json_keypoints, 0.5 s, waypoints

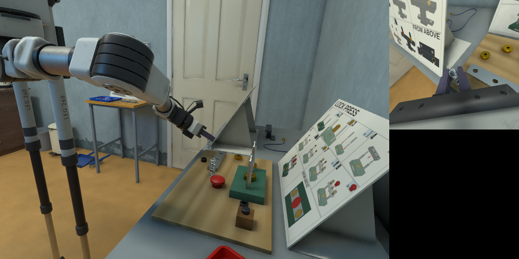R 573 470 77, 48 67 -56, 82 -58 0, 18. Base. Camera 901 -260 352, -46 84 -29, 87 49 4
{"arm": {"points": [515.8, 389.4, 144.2, 557.5, 481.2, 76.5, 588.5, 459.4, 76.6]}, "base": [0.0, 0.0, 0.000]}

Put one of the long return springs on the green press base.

{"arm": {"points": [645.1, 327.2, 251.3, 712.7, 401.5, 183.5, 733.6, 374.8, 183.5]}, "base": [-0.1, -0.1, 0.000]}
